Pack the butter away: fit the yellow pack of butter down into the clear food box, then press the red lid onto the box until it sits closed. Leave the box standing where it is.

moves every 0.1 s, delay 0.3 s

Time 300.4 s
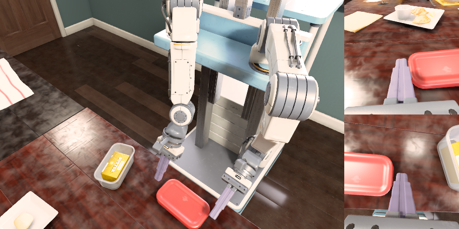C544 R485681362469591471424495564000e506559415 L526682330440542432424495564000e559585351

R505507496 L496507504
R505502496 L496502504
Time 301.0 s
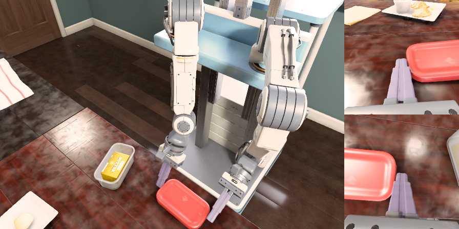C544 R487689361469590471423494564000e507566412 L525689332440542432423495564000e557593352

R502489499 L498488502
R501477500 L497476502
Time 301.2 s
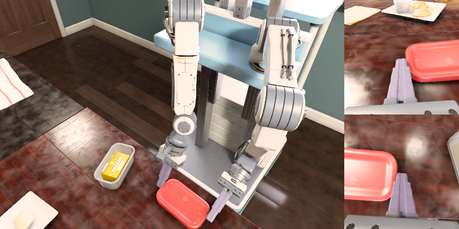C544 R487689361469590471423494564000e507566412 L525689332441542432423495564000e556593352

R498464505499504499500 L491464502500504501500
R493458511499508499500 L482459504500508501500
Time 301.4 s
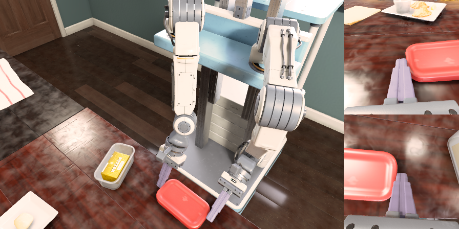C544 R487689361468590471423494564000e507566412 L525689332441542431423495564000e556593352

R488458518499513499500 L471458505500514500500
R484461524499516499500 L463460507500517500500
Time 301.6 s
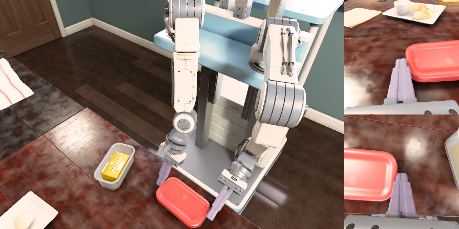C544 R487685361468590471423493564000e507564413 L525685332441542431423495563000e556590352

R483471527499518499500 L458469508500520499500
R482480528499519499500 L455479510499521500500
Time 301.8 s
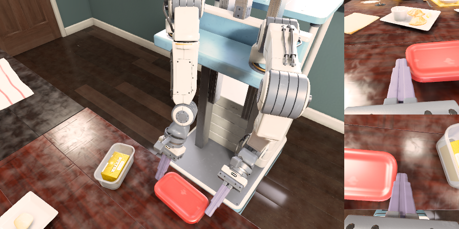C544 R485678363467590472427494568000e507558415 L522679332438542434426495567000e556584352

R482489528499520499500 L454488511499521500500
R483495527499520499500 L454494511499521500500
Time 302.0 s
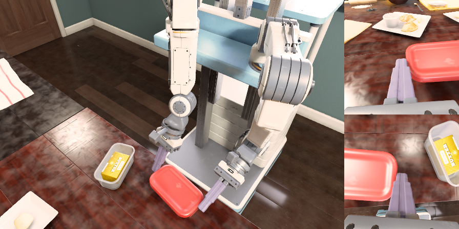C544 R483672367465590475433495574000e506552418 L516672333432542440432495573000e554576354

R483498526499520500500 L453497512499521500500
R483500525499520500500 L453498513499521500500
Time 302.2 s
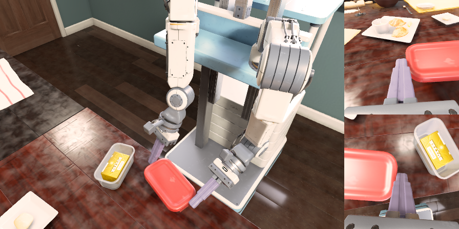C544 R480669371463590478441495581000e505548420 L509669334426542448441495581000e553570356

R483500524499520500500 L452499514499521500500
R484500523499520499500 L452499514499521499500
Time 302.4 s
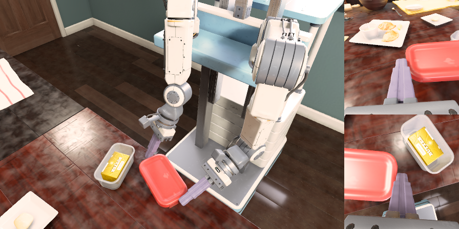C544 R477669376461590482451496587000e504546421 L502668335420542456450496587000e551569357

R484500522499520499500 L452499515499521499500
R485500521499520499500 L453499516499520499500
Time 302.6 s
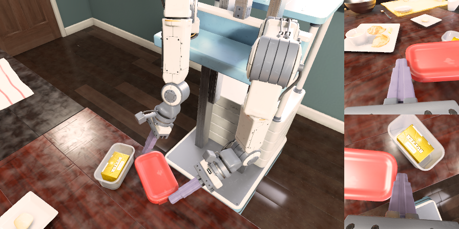C544 R474669380459590486461496592000e503546422 L494668337416542465460497592000e548568358

R487500518499517500500 L459499515500518500500
R489499514499514500500 L467499513500514500500
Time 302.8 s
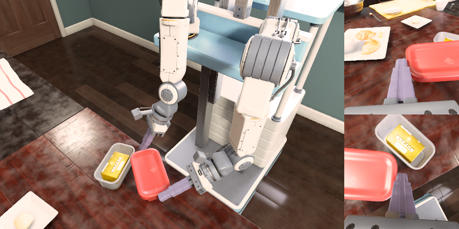C544 R471669384459591491471497596000e501546422 L486668339413542475471497596000e545568359

R493499508499509500500 L480500509500509500500
L489499505500505500500
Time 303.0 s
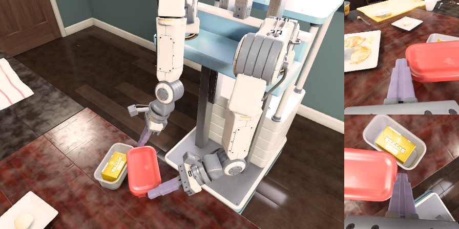C544 R469669388458591495482497598000e500545422 L479668341411542484482498598000e542568361

L496500503
hold
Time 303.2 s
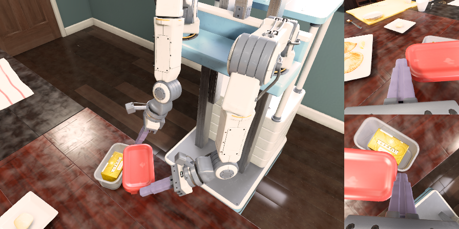C544 R467669390458591498490498599000e498545422 L474668343410542491489498599000e540569362

hold
hold
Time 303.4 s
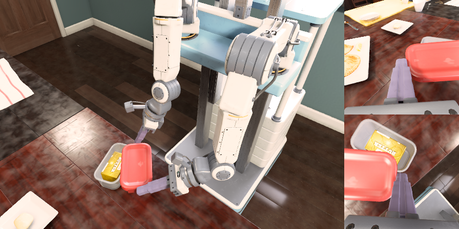C544 R466669391458591499492498600000e498545423 L472668343410542493491498600000e539569362

R497499502499504502500 L491499505500505502500
R494498507499508504500 L481498509499509504500
R490498511499512506500 L470497513499513505500
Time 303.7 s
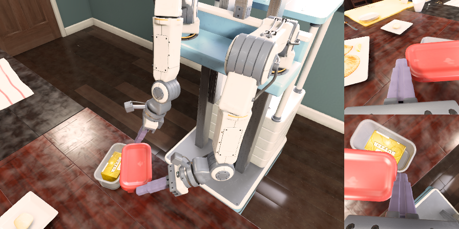C544 R466669391458591499493498600000e498545423 L472668343410542493492498600000e538569363

R489498513498514506500 L465497515499515506500
R488498513498516507500 L463496517499516507500
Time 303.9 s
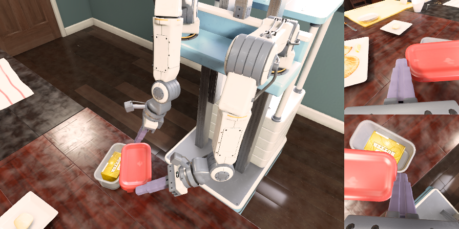C544 R466669391457590499495498600000e498545423 L471667344409541495494498600000e538570363

R488498513498516507500 L462496518498517508500
R487499512498516508500 L462495519498517508500
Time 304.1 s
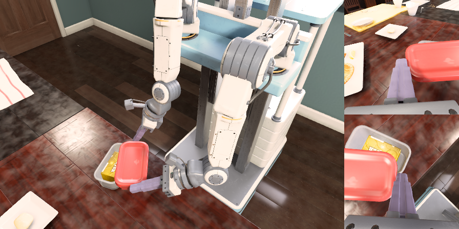C544 R464669393454589502501498600000e498546422 L466667346408538501501499600000e537572363

R487500512498516508500 L463497519498517507500
R488503510498515507500 L466500517499515507500
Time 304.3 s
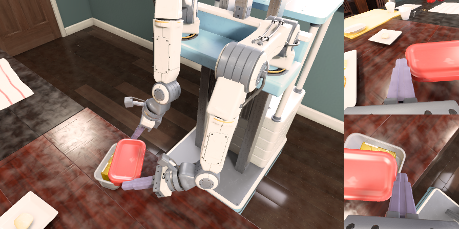C544 R462669395451587505510500599000e498546422 L460666348407535509510500600000e534575364

R490507508499512506500 L472505515499513505500
R493515505499508504500 L482513511500508504500
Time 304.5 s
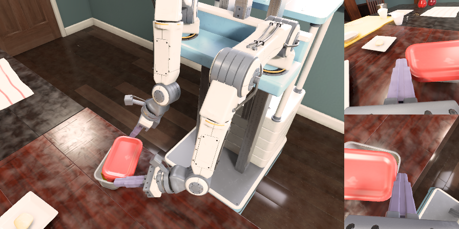C544 R460669398448585509519501598000e498547421 L454666351407531517519502598000e532578364

R496520502 L491519507
R498519500 L496519504500502501500
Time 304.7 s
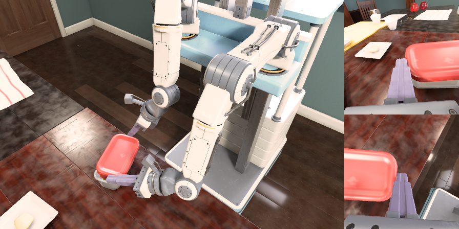C544 R458669399446583513527503596000e497549420 L448666353407528525527503596000e529583366

R498514499 L498515502
R497508500 L497508503
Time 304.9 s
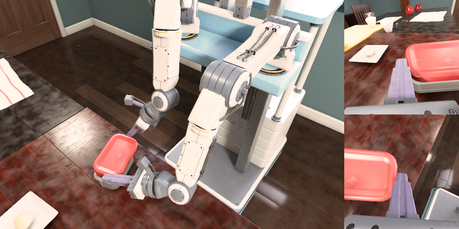C544 R457672400445582515531504595000e497551419 L445668355408526529531504595000e528587366

R495503500 L497504503
R495501500 L496502502
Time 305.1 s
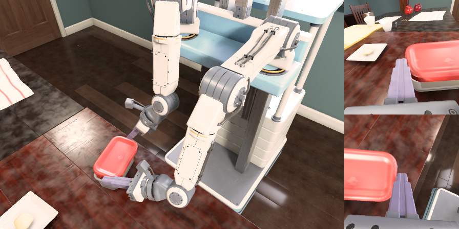C544 R457675400444582516532504595000e497554417 L444671355408525530532504595000e527592367

R495499498 L497501501
R496499496 L497501499
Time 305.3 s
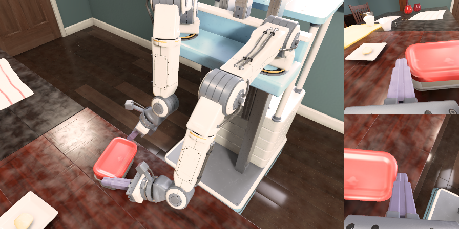C544 R457676401444582515532504595000e496556417 L444672355408525530532504595000e527594367

R497499495500500499500 L497501498500500499500
R497501495500500497500 L497503498500500496500
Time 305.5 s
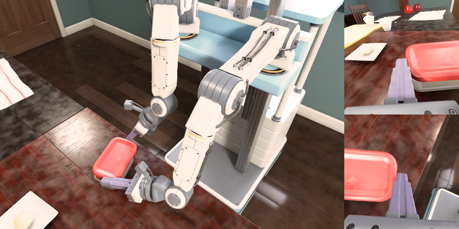C544 R456677401444582515532504595000e496556417 L443672355408525530532504595000e527594367

R497502496499500493500 L497505499500500493500
R497503497498499490500 L497507500499500490500
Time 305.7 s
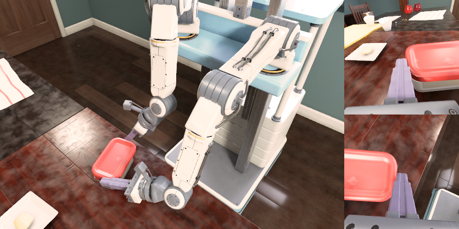C544 R455677400445582515532504595000e495556417 L443672355408525530532504595000e527595367

R497503497498499489500 L497508500499500489500
R498503498499499489500 L498508500499500489500
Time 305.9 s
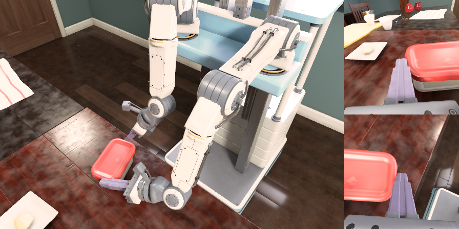C544 R455677400446583516533503595000e495556417 L442673354408527530532504595000e527595367

R498503498499500491500 L499507500499501490500
R500502501499500494500 L498504497
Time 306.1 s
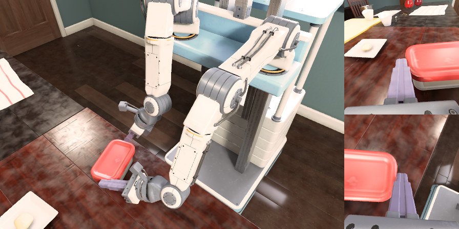C544 R455677400451586515532502595000e493555418 L442674354410532529532502595000e526593368

R501499504 L498501495
R502491505 L498492495
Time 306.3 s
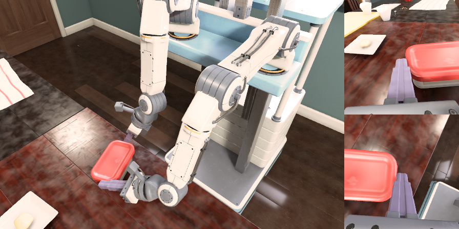C544 R454678399456589515532500595000e490555419 L441675354412538529532501595000e525592368

R501482504 L499483496
R501476502 L500475498
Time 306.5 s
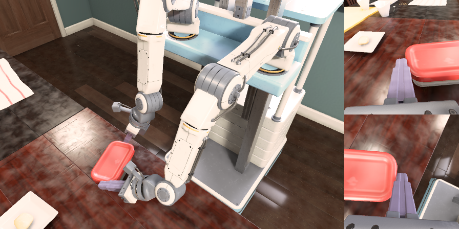C544 R454678399459590514532500595000e488554419 L441676354414541530532500595000e525591369

R500474500 L500474499
R500481501 L500481500
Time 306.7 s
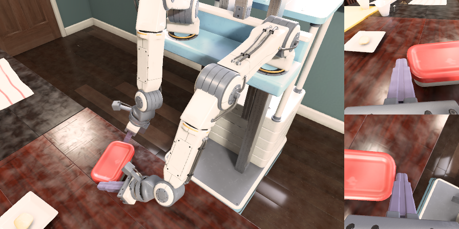C544 R455677400460590514532500595000e488553420 L441675353414542530533500595000e525591368

hold
hold
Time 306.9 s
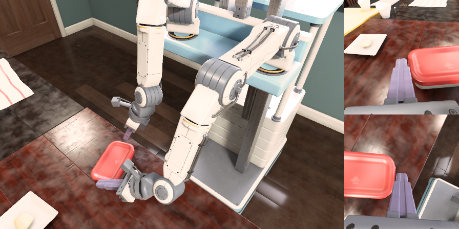C544 R455673401460590514532500595000e489550422 L441671352414542530532500595000e525588368

hold
hold
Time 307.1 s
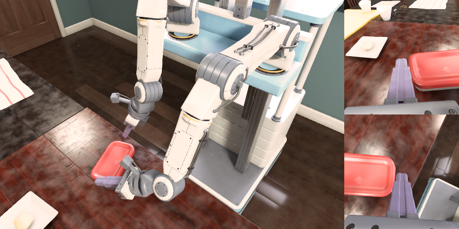C544 R455670401460590514532500595000e489547423 L441667352414542529532500595000e525584369

R497500494 L500499507500499500500
R493501488500500499500 L500501514
R490506483 L500507521500499499500
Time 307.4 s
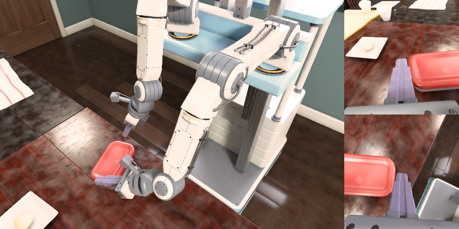C544 R455669401460590514532500595000e489546424 L441667352414542530532500595000e525583369

R489511483 L499514521
R492514488 L499517516
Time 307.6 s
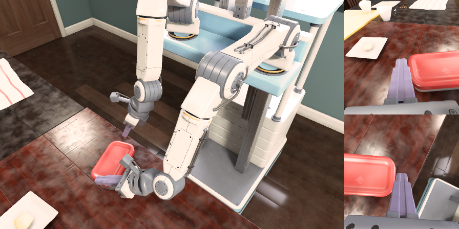C544 R454669400460590514532500595000e489546424 L441667353414542529532500595000e525583369

R496514493 L500516509
R499513497 L500514503
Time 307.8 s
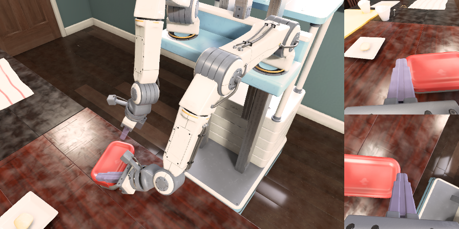C544 R453670397460591514532499595000e488548423 L441668357414542529532500595000e524581370

R500512499499499500500 L500513501
R500512500 L500513500
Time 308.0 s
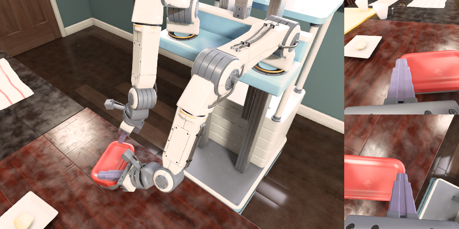C544 R451673395460591514532499595000e487551422 L440671359414542529531500595000e523582371

R500516500 L501514500
L502515501
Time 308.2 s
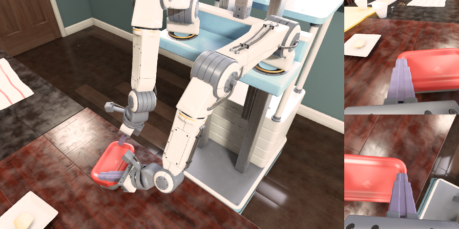C544 R451674395460591514532499595000e487553421 L440673360414542529531500595000e523584371

hold
R500515500500500499500
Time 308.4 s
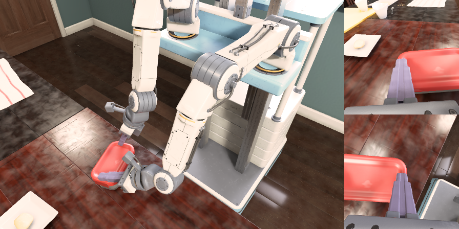C544 R451675395460591513532500595000e487553420 L440673360413541529532500595000e523586371

hold
hold
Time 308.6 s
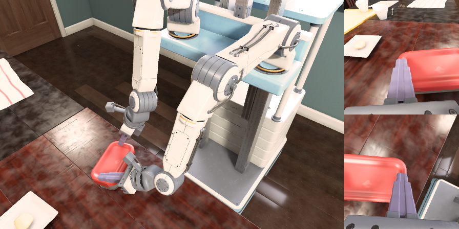C544 R451675395459590514532500595000e487553420 L440673360413540529532501595000e523587371

R500502500 L502501501
R501487500 L503487501
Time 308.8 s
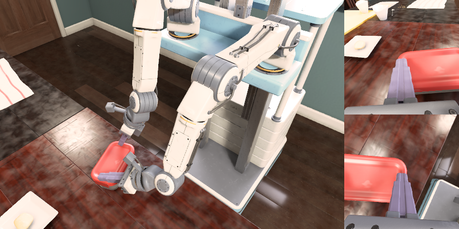C544 R451675395459590514532500595000e487553420 L440673360413539529532501595000e523587371

R503470501 L506473497
R507453502499500499540 L510458493500500498540
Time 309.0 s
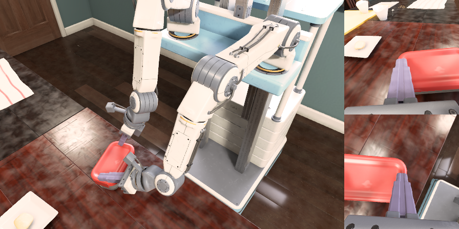C544 R451675395459590514532500595000e487554420 L440673360413539529532501595000e523587371

R511444504499500500540 L516453487500500499540
R513443505500500500540 L519455484500500500540
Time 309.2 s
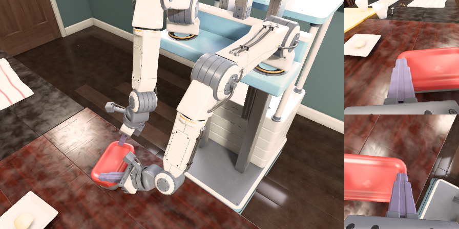C544 R451674395460591514532499595000e487553420 L441673360414542529531500595000e523585371

R514443505500500500540 L521456483500500500540
R514445505501500500534 L521459484
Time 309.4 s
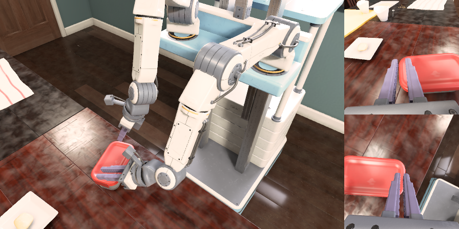C544 R452665395460591513532500595021e488547423 L442665358414542528531500595030e524579371

R512454505 L518466486
R510464504 L514473489
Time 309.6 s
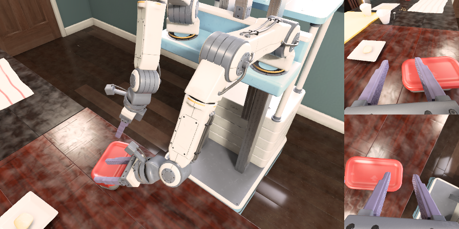C544 R454656396460591513532501595060e491540428 L446658356414542528531500595069e527572370

R506479503 L508484493
R503490501 L504492497
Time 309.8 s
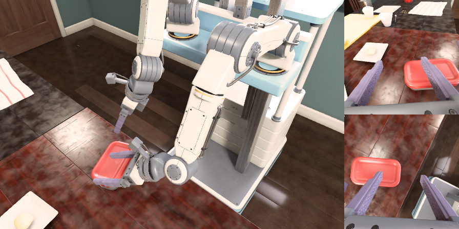C544 R457647396460591513531500595080e493534433 L449651353414542528531500595080e530566370

hold
hold
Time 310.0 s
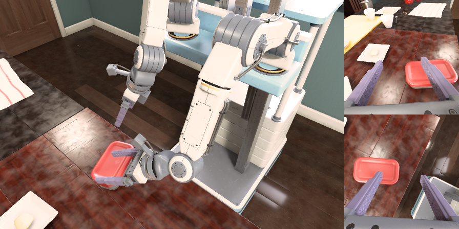C544 R458641397460591513531500595080e495530437 L451647351414542528531500595080e532562369

L500500500
hold
